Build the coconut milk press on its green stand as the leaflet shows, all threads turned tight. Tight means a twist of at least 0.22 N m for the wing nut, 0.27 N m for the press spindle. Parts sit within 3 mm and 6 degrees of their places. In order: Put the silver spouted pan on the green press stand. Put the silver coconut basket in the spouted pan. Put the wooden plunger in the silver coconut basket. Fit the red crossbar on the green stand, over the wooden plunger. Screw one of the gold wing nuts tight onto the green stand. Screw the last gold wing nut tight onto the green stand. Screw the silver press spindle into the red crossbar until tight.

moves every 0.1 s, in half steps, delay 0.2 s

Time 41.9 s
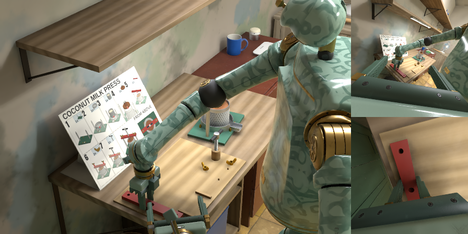C532 R473787571500600500553500585034e527702610 L497707482490506599599495511110e573710410

R537404553497526499500
R539410561497528499500
R543418564499528498500
R543422566499530498500
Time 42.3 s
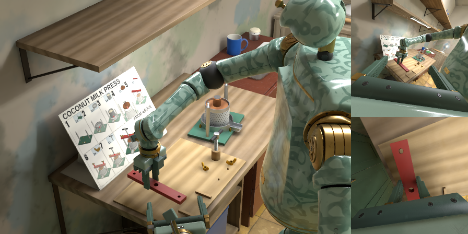C532 R479769580500600500566500575034e531693630 L497707482490506599599495511110e573710410

R547430571499532498500
R552438578499532498500
R555450583499530498500
R556460585499530498500
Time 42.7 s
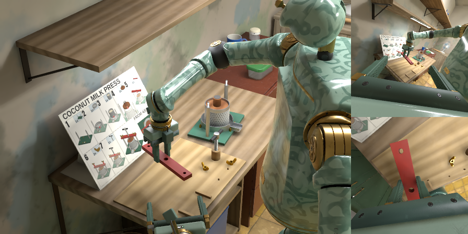C532 R489755595500600500581500558034e541684646 L497707482490506599599495511110e573710410

R557468586500530500500
R559476588500530500500
R561482587497530499500
R560484590497530499500
